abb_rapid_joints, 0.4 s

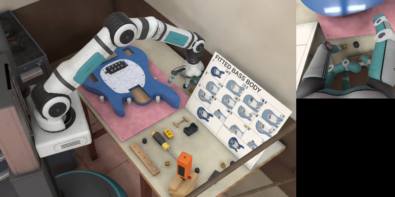R joints -13 52 76 0 53 -32, 693 143 45, 0 0 -100, 71 70 0, 50, tips 0 -22 147, 96 -31 141, 33 45 146, -13 18 147, 20 7 93. Torso joints 665. Base. Camera 107 -1004 1354, 21 64 -74, 94 -33 -2
MoveAbsJ [-12.6,51.7,75.6,0.1,52.6,-32.2], vmax, fine, tool0;
g_MoveTo 50.5;
Set_thumb [0.0,-22.2,146.8];
Set_index [96.1,-30.9,140.6];
Set_middle [32.6,44.8,146.5];
Set_ring [-13.0,17.9,146.7];
Set_little [19.8,6.6,93.5];
Set_torso [665.1];
Set_base [0.0,0.0,0.0];

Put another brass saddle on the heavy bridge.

MoveAbsJ [-12.7,54.8,75.1,0.0,50.0,-30.7], vmax, fine, tool0;
g_MoveTo 50.7;
Set_thumb [0.0,-21.9,147.1];
Set_index [96.4,-31.0,140.5];
Set_middle [32.7,45.2,146.6];
Set_ring [-12.8,17.7,146.6];
Set_little [19.9,6.7,93.2];
